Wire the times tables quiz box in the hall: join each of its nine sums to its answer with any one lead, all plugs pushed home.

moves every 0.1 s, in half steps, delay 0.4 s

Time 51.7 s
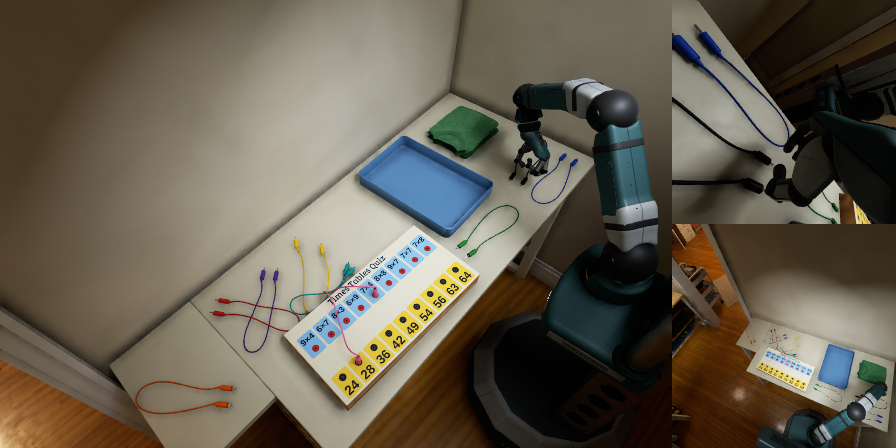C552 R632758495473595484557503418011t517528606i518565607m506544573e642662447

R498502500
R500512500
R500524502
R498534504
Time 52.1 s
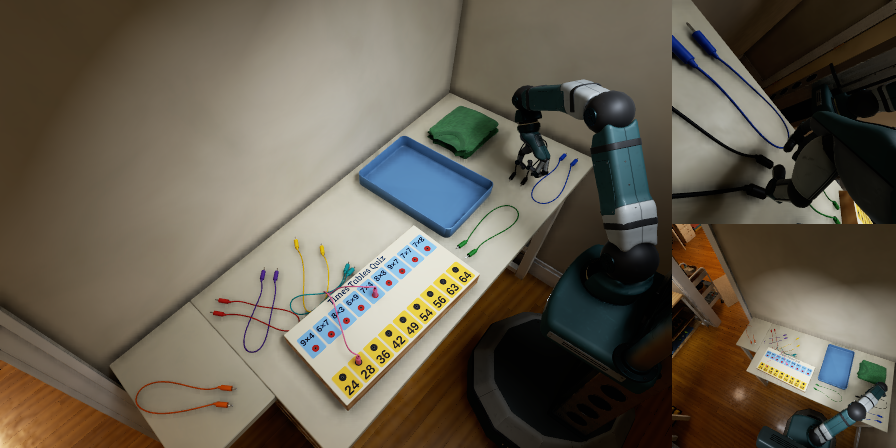C552 R633759495474595483555500417013t517527607i518567607m506544574e642664449

R498540504
R500534500
R504522496t500505500i500495500
R504510492
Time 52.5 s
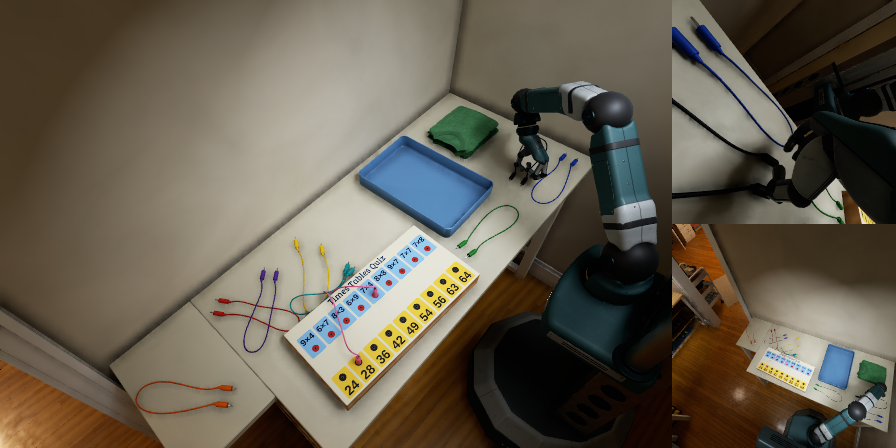C552 R632763495474595483555500417013t517527606i518567607m506544574e642665450

R502504494
Rt500500499i500499499
R498502502t501504498i501495498m500500498
R498500502496494504500t501509496i502491496m500500497
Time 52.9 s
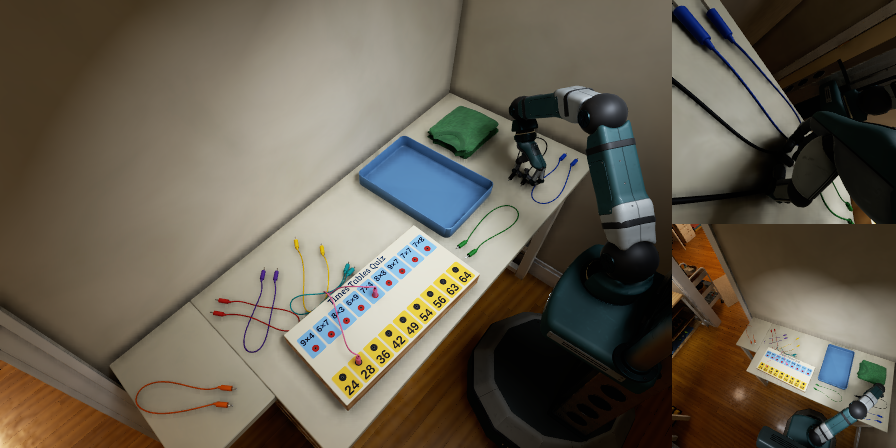C552 R633769495474595483555500417011t517529607i518565608m506544574e641668453

R500500502489486511500t501511495i502489495m500500497
R502500502481476523500t501507497i501493497m500500497
R502500500472468531500t500503499i500497499m500500497
R502500502466468534500t500500501i500499500m500500497
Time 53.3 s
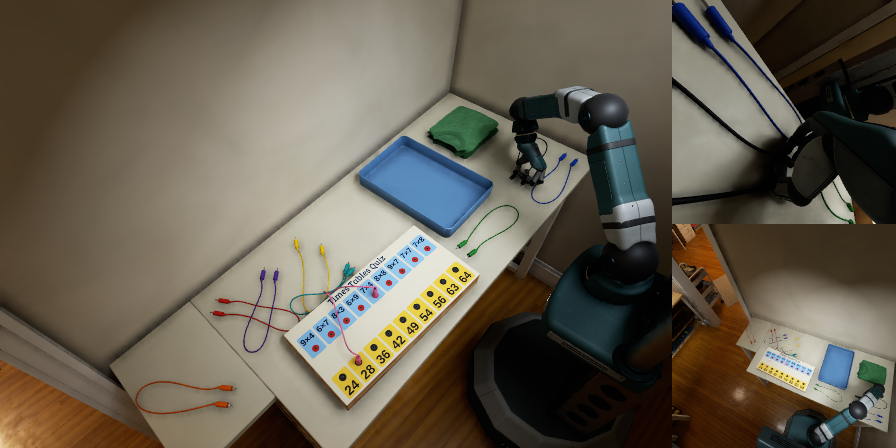C552 R633770494474595482556500417005t518533605i518561606m506543573e642668453

R502502502464470534500m500500497
R502504500471480527500i500499500m500500497
R500508500479488517500t500502499i500498500m500500499
R500510500490494508500t500508496i501493497m500500501
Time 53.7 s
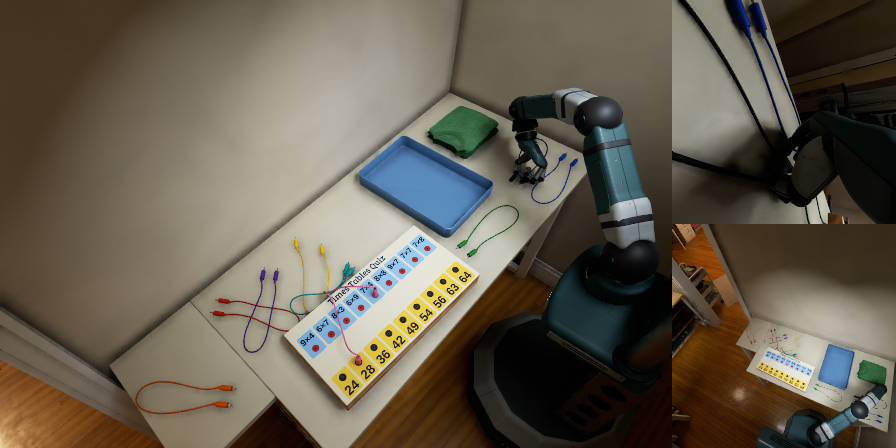C552 R632769494462584461571499430002t518535605i518559606m506544569e642673457

R500512500t502514493i503487493m500501500
R500510500500500500500t502517491i503484491m500501498
Rt503517491m500500497
R502504502m500500497
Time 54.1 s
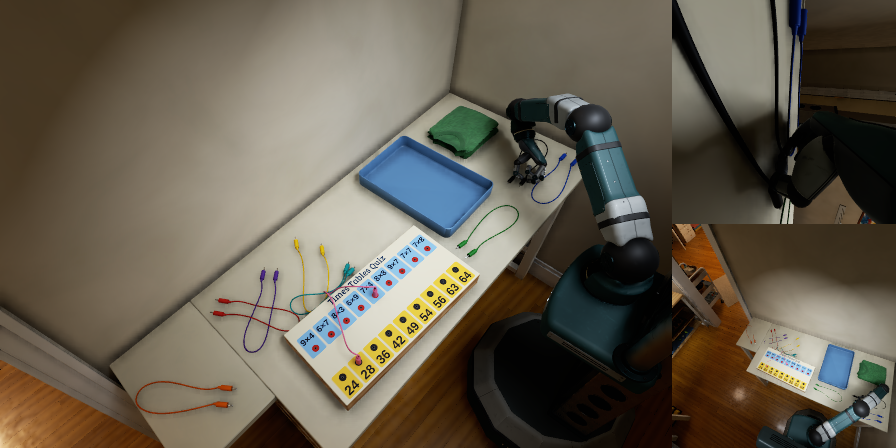C552 R632769493456567441580500440002t517535605i518559607m506544567e642684463

R502492502
R502474500i502483491m500501498
R500462500
R500464500
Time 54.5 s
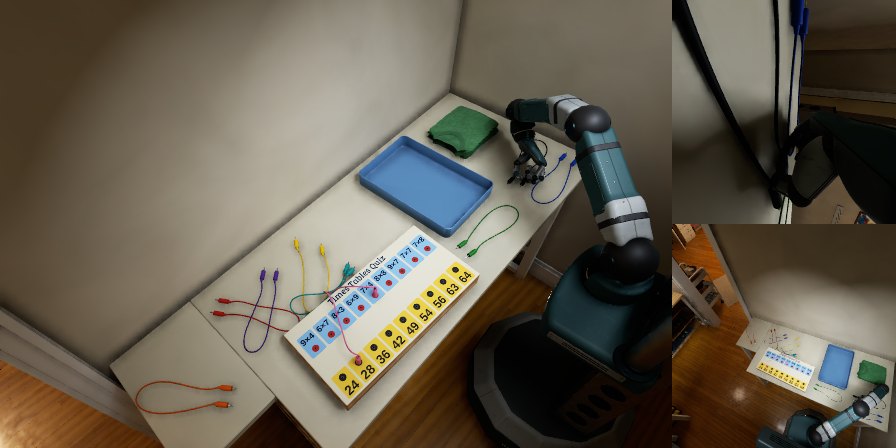C552 R632769493456567440580500440001t517535606i519559607m506544565e642685464

R500474500t503518489i503483489
R500488500
R500496500
hold
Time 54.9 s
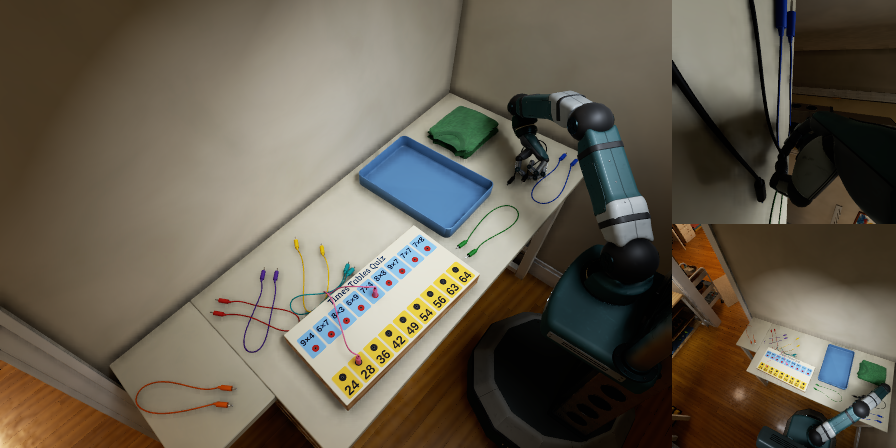C552 R632763493456567441580500440002t517535606i519558608m506545563e643682462

hold
R500498500
R500494500502500502500
R500486500506500502500
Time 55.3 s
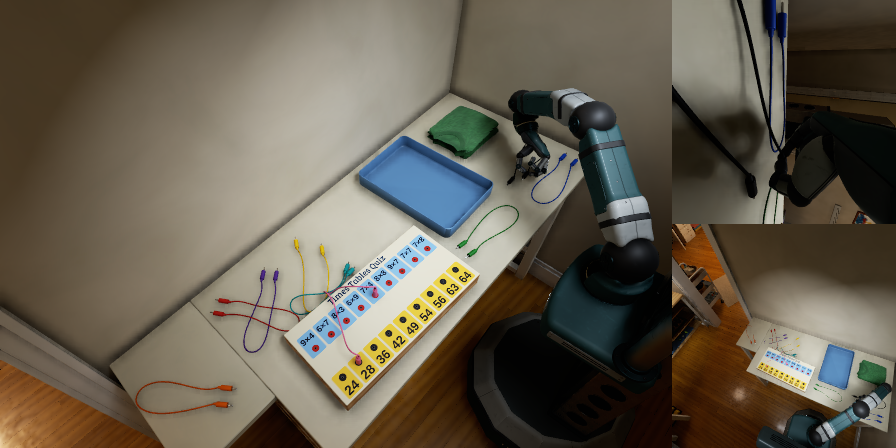C552 R632761493456567441580500440002t518535607i518558608m506545563e643680461

R502478500508500502500
R502470502508498504500
R502464502510498506500
R502458502511494511500
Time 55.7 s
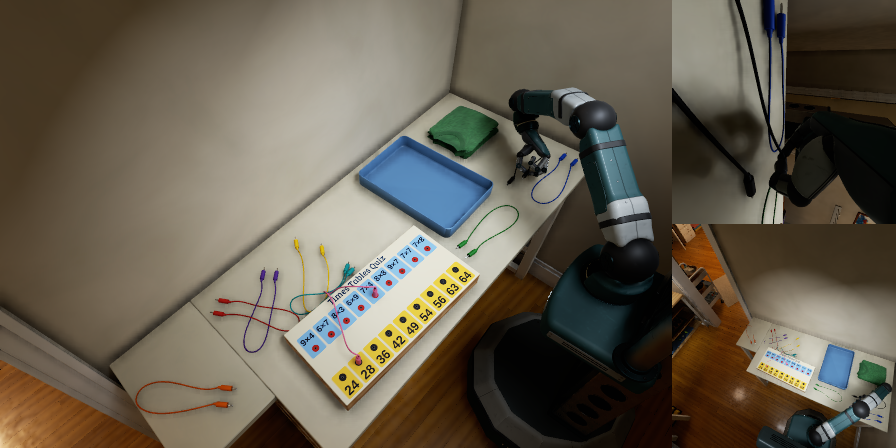C552 R632760493455567441580501440002t518535607i518558608m506545563e643680461

R504454504513492515500
R504452506515490517500
R504450506515486521500
R504448506519482523500
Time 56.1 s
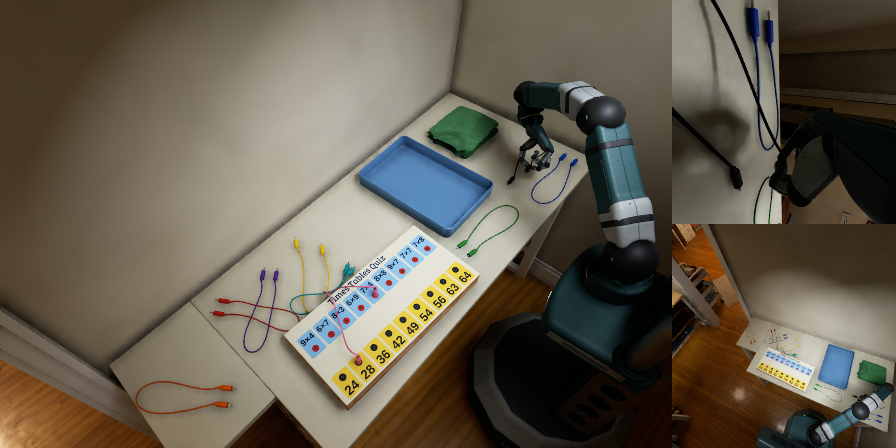C552 R633753494453570446581509442002t518535607i518558608m506545563e644674457

R504446506521478525500
R504442506525474527500
R506442508529470527500
R506442510531466528500t501518488
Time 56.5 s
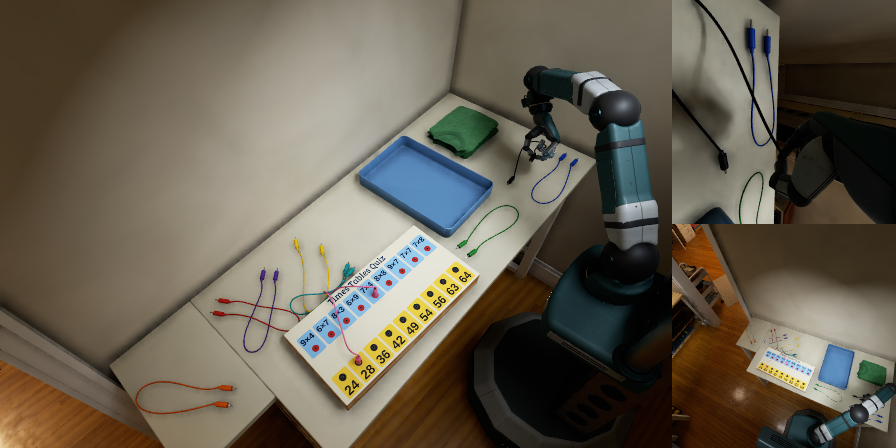C552 R633742495448569449583527452002t518535607i518558608m506545563e646665451

R504442510531462528500
R504446510533456526500
R504454508533452524500
R502460508535448520500
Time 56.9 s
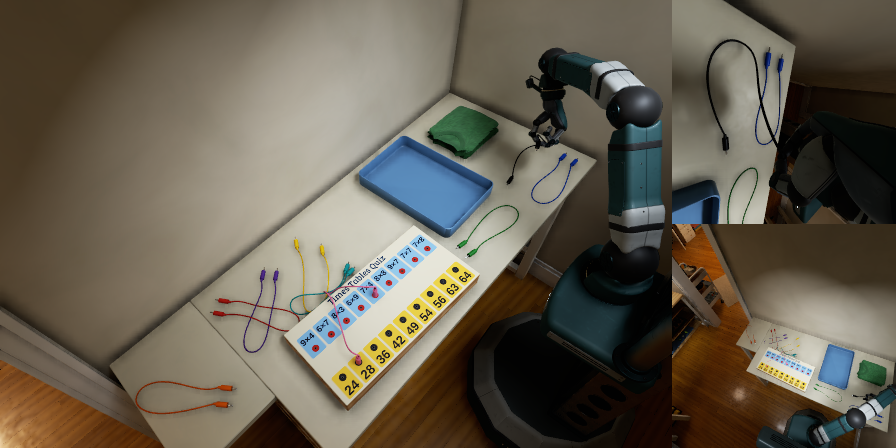C552 R634729497445568452583551477002t518535607i518558608m506545563e648656441

R502464510537446518500
R502466508537444512500
R502468506540444508500
R500468506540444504500
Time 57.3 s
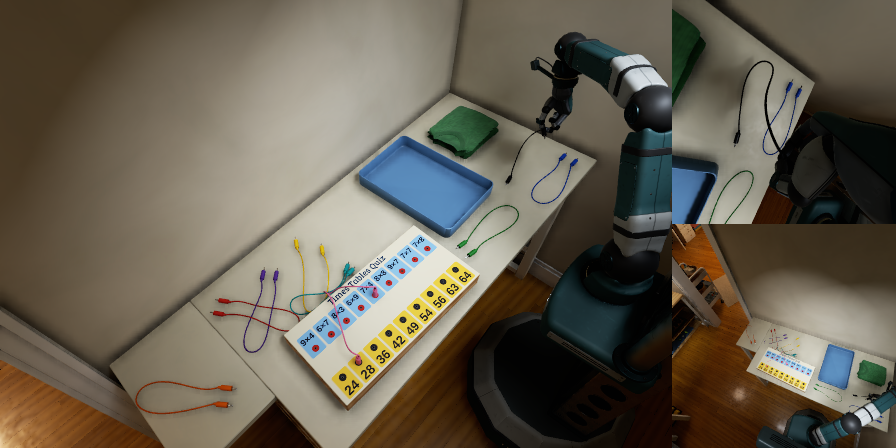C552 R635719499449570450572567519002t517535607i518558608m506545563e650648430

R500468504542444500500
R500470504542446496500
R500470502542448492500
R498470504543446488500
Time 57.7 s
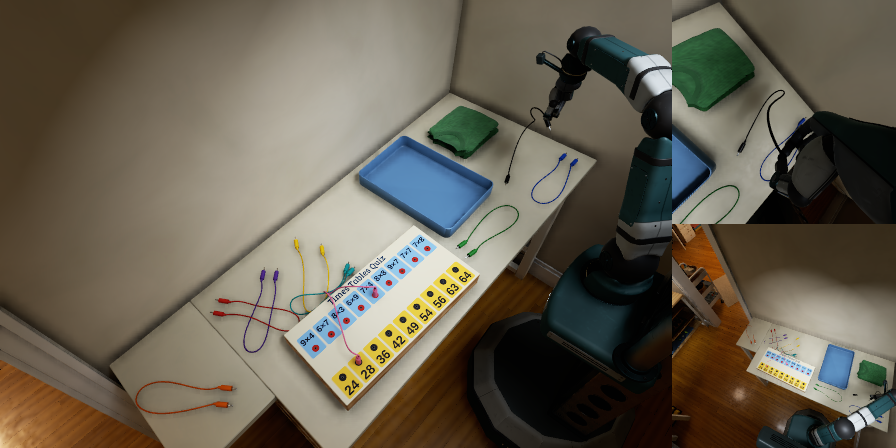C552 R636712501464580453548559565002t517535607i518558608m506545563e652642418

R498470504543448484500
R498472506545450482500
R498472508545452478500
R498472510545454474500
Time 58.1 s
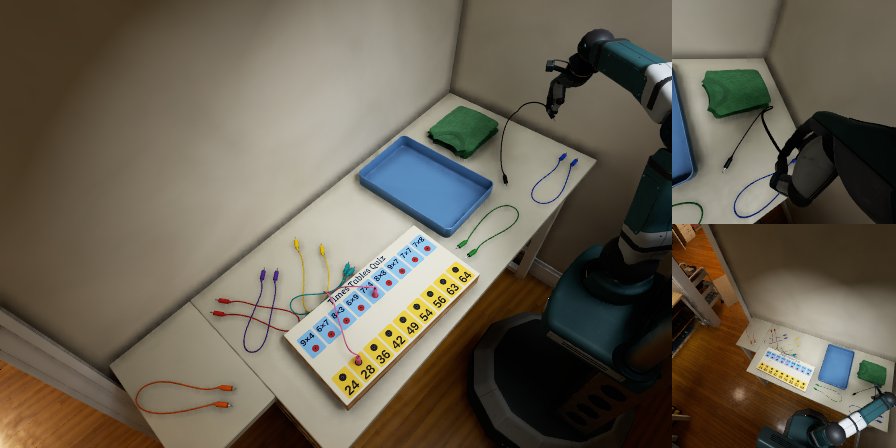C552 R637706503484594470516532593002t517535607i518558608m506545563e653638404

R498476510547458472500
R498478510549462472500
R498478508551466470500
R500480506552470468500
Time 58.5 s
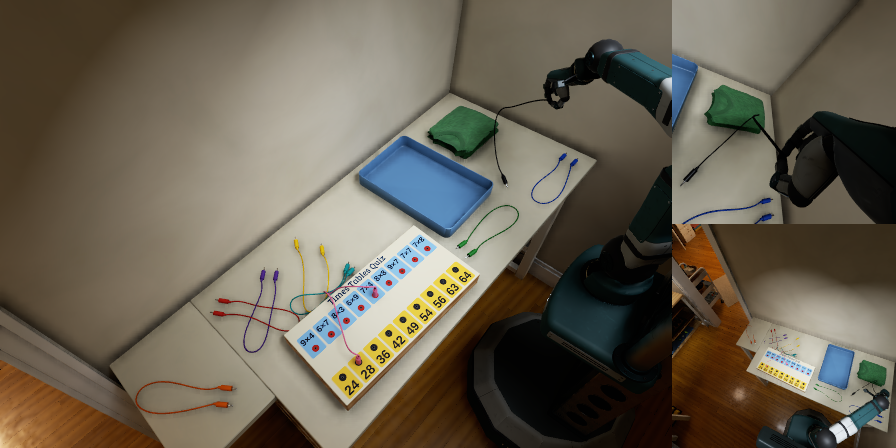C552 R637699505505600501481500598002t517535607i518558608m506545563e654637391

R500480506552474466500
R500478506554478465500
R500478506552482462500
R502474504552484460500
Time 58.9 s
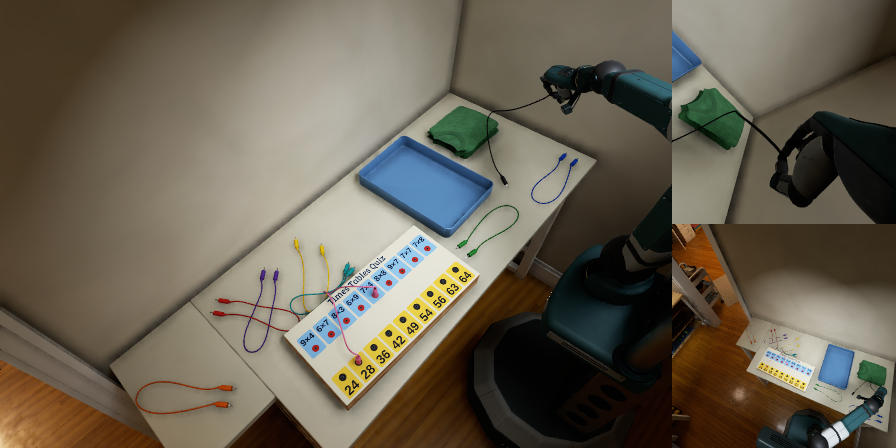C552 R638694509522589541452473583002t517535607i518558608m506545563e655637380

R502466504552490458500
R502458504550494458500
R502454504548498460500
R504444504546502460500
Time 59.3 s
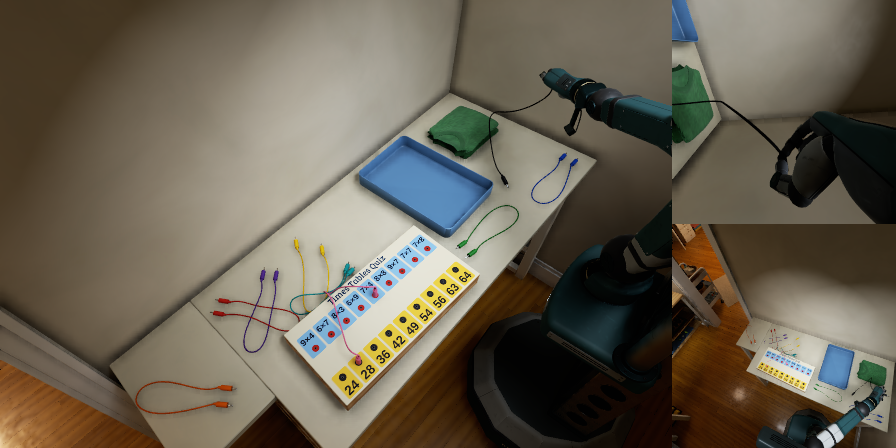C552 R638688512533558575430462561002t517535607i518558608m506545563e657638374

R504436502546506462500
R506428502542508462500
R506422502538512462500
R506414502536514464500
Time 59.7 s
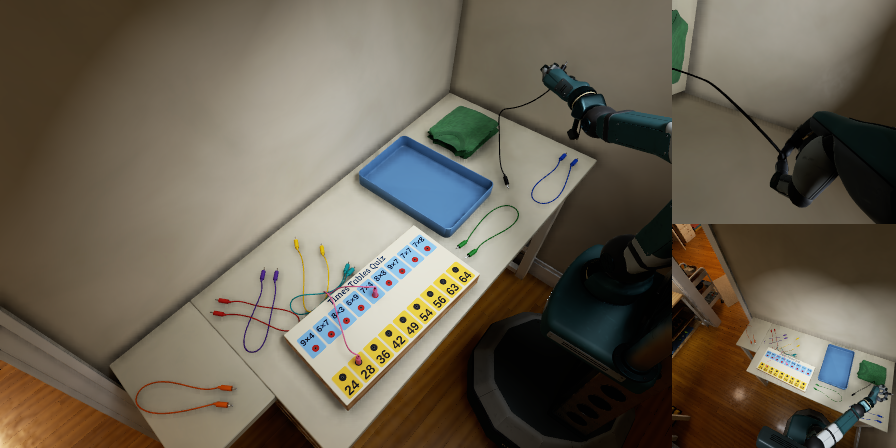C552 R639677513541515590416467544002t517535607i518558608m506545563e657638374

R506412502532516466500
R506412504528516469500
R506414504525516473500
R506416504521516475500
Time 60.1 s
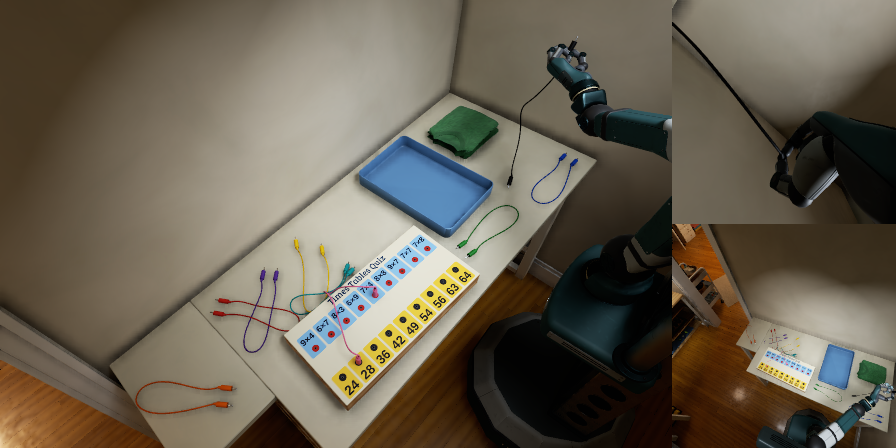C552 R640659513546475585411480542002t517535607i518558608m506545563e656638376

R504420506519514479500
R504426506515512483500
R502436508513512485500
R502444506511510489500
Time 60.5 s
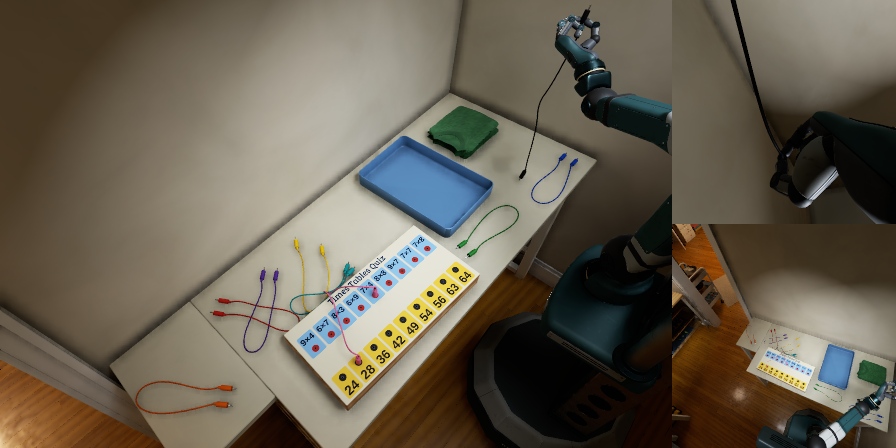C552 R642639513546448572413491549002t517535607i518558608m506545563e656638376

R502454506508508490500
R502462504506506492500
R500472502504504494500
R500482500504502496500
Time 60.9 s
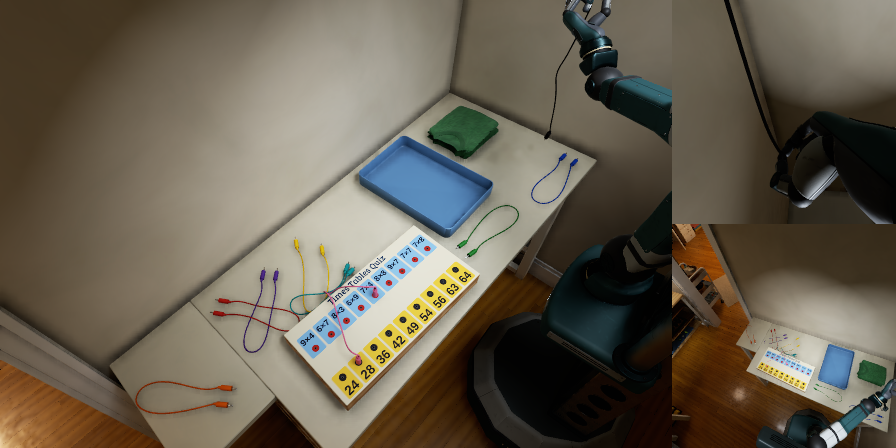C552 R642623514545435561417497556002t517535607i518558608m506545563e656637378

R500490500
R500496502
R500498502500500500500
R500500500
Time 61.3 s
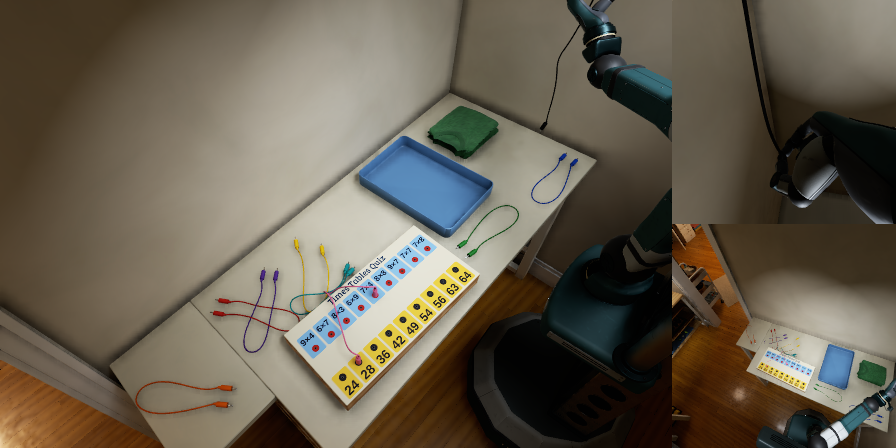C552 R643615515544430557420498560002t517535607i518558608m506545563e656637379

hold
hold
hold
R498500500
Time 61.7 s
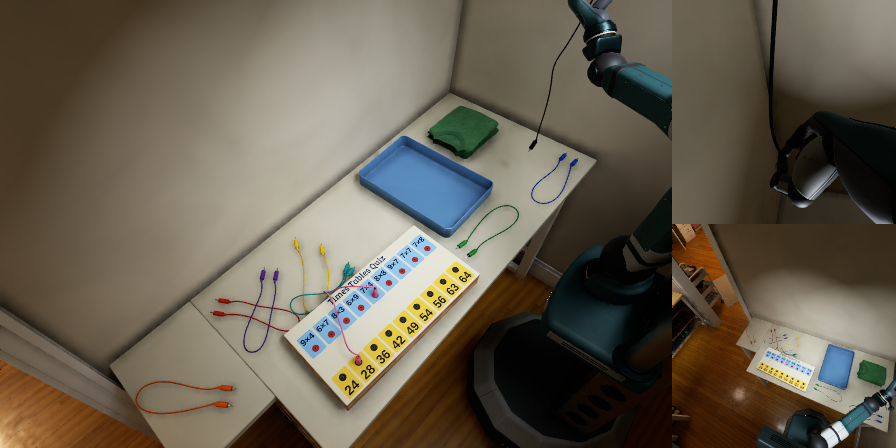C552 R643614515544430556420498560002t517535607i518558608m506545563e656637380

R494500498
R488500495500498500500
R482500493500496500500
R472502491500494500500
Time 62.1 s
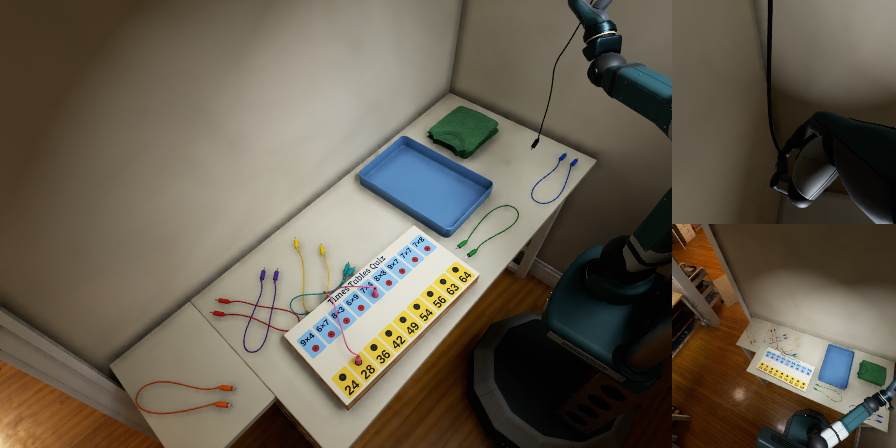C552 R643614515544430556420498560002t517535607i518558608m506545563e656637380

R463502488500492500500
R455502484500488500500
R447502481500486500500
R439502479500486500500
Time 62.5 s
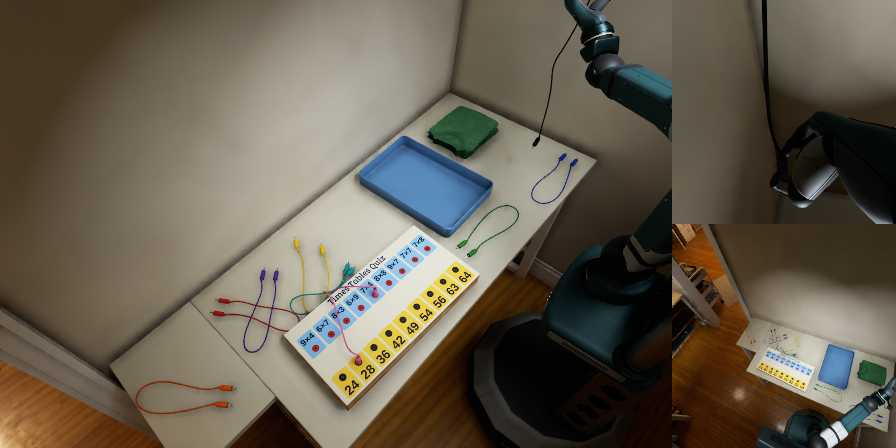C552 R640614514542430557419498558002t517535607i518558608m506545563e656637379

R429504477500484500500
R419504474500480500500
R411504472500478500500
R401504467500476498500
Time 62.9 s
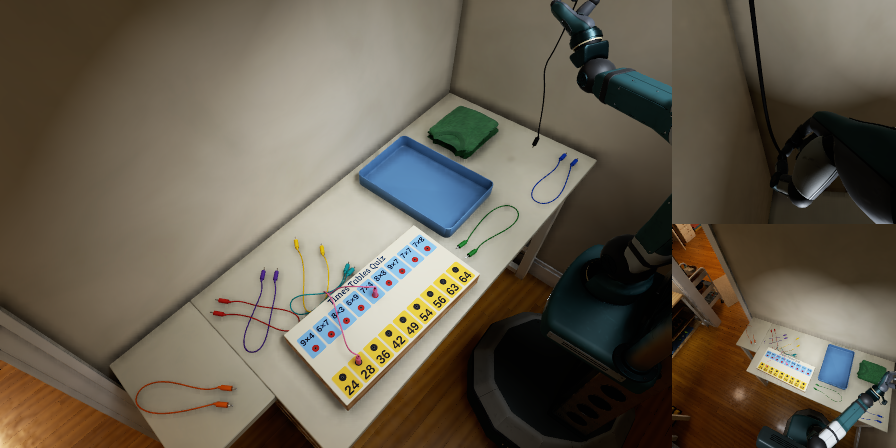C552 R629615511537430561414498551002t517535607i518558608m506545563e657638378

R394504465500474498500
R386504462500474498500t501518488i504483489
R380504460500472498500
R376502458500472500500
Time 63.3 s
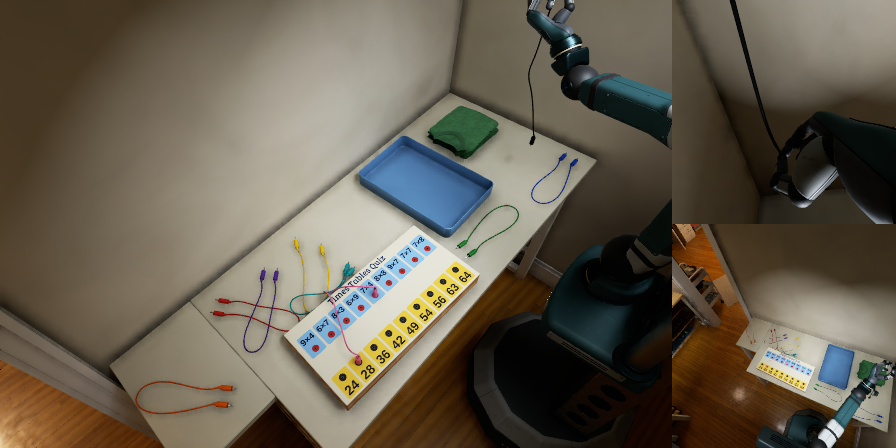C552 R612616506528430565407498537002t517535607i518558608m506545563e659638378

R376502458502472500500
R374502458502474498500
R374502458500474498500
R374500456500476500500
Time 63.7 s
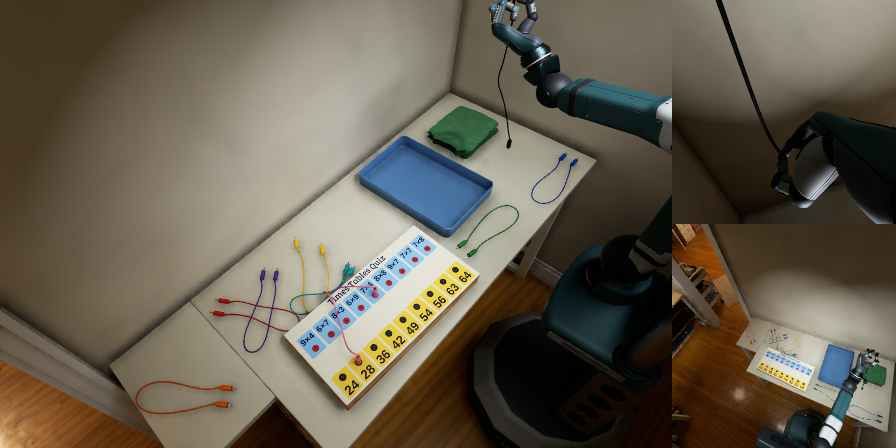C552 R587616498515430570402498519002t515535606i518558608m506545563e659637382

R374500456502476500500
R376504456500478498500
R382508458500480498500
R390514461502482500500
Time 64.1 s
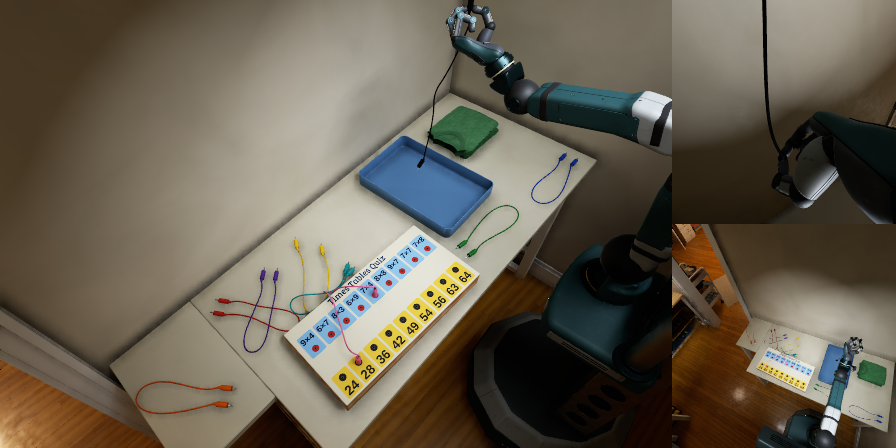C552 R561617491502430571400498500001t515535606i518558609m506545563e653637389

R398520463502484500500
R408522465500486498500
R415522468500488498500
R425524472500490500500
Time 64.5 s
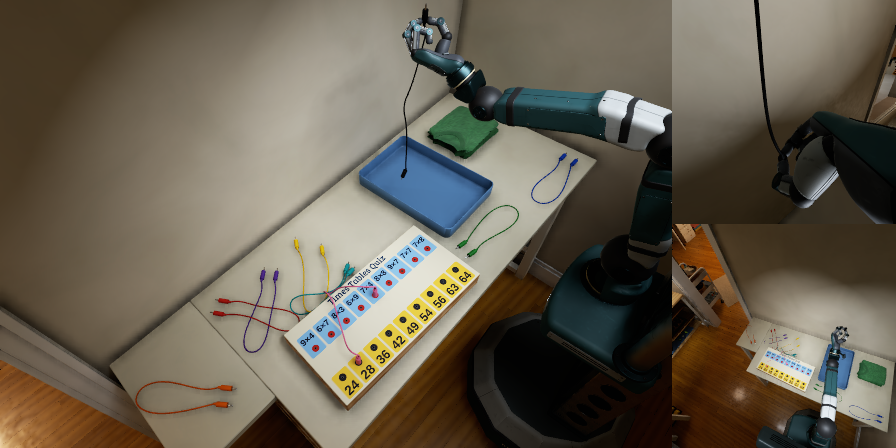C552 R535618483491430570401498485001t515535606i518558609m506545563e642638397

R433524477500492500500
R445524479500492498500
R455524482500494500500
R463524484500496500500
